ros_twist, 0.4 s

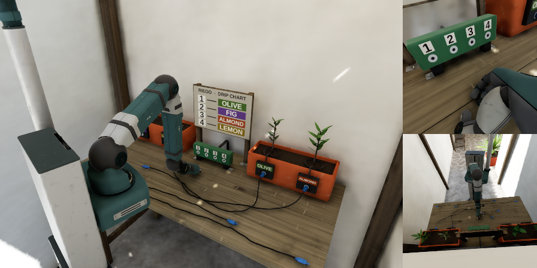R 525 208 10, 22 69 -69, 82 -51 -25, 16, tips 17 25 106, 17 70 107, 6 44 74. Base. Camera -192 -739 847, 58 67 -46, 75 -66 -1

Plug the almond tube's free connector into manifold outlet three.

twist: {linear: {x: -0.053, y: 0.110, z: 0.022}, angular: {x: -0.27, y: -0.22, z: 0.56}}
gripper: {position: 0.015}
thumb: {thumb_x: 0.000, thumb_y: -0.011, thumb_z: 0.005}
index: {index_x: -0.002, index_y: 0.012, index_z: 0.007}
middle: {middle_x: 0.000, middle_y: 0.000, middle_z: 0.005}
cmd_vel: {linear: {x: 0.000, y: 0.000}, angular: {z: 0.000}}
